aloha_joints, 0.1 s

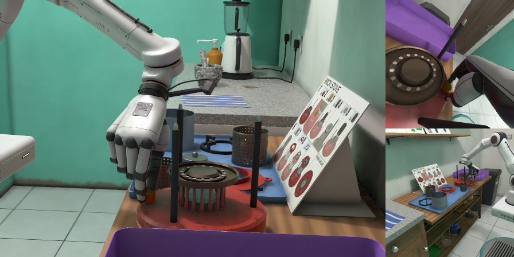R joints 14 32 88 -63 75 85, 640 -279 87, 0 0 -100, -16 -99 0, 16, tips 18 42 176, 21 94 178, 9 64 89, -15 61 80, -31 59 73. Torso joints 446. Camera 901 -1369 492, -15 96 -24, 99 16 3
[0.242, 0.552, 1.538, -1.105, 1.312, 1.478, 0.12, 0.018, 0.042, 0.176, 0.021, 0.094, 0.178, 0.009, 0.064, 0.089, -0.015, 0.061, 0.080, -0.031, 0.059, 0.073, 0.446]

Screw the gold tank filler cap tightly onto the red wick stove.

[0.236, 0.523, 1.541, -1.104, 1.337, 1.451, 0.23, 0.020, 0.029, 0.176, 0.021, 0.105, 0.178, 0.009, 0.063, 0.095, -0.015, 0.061, 0.085, -0.031, 0.057, 0.077, 0.446]
